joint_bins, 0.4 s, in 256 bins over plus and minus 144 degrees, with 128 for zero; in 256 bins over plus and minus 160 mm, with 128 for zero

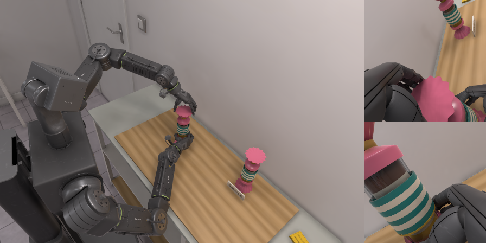R joints 33 5 -57 84 -14 -30 124, 566 162 79, 27 91 -30, 96 -28 0, 56, tips 13 9 105, 17 77 107, 4 76 105, -11 75 102, -23 76 91. L joints 117 47 -116 100 97 -47 17, 566 162 235, -2 2 -100, -82 57 3, 74, tips 12 2 105, 17 -87 105, 3 -82 105, -11 -80 102, -23 -79 90. Torso joints 715. Base. Camera 134 -605 1016, 35 63 -69, 89 -45 4

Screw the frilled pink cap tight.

128 128 128 128 128 128 128 128 128 128 128 128 128 128 128 128 128 128 128 128 128 128 128 121 124 136 115 144 114 92 186 128 128 128 128 128 128 128 128 128 128 128 128 128 128 128 128 128 128 128
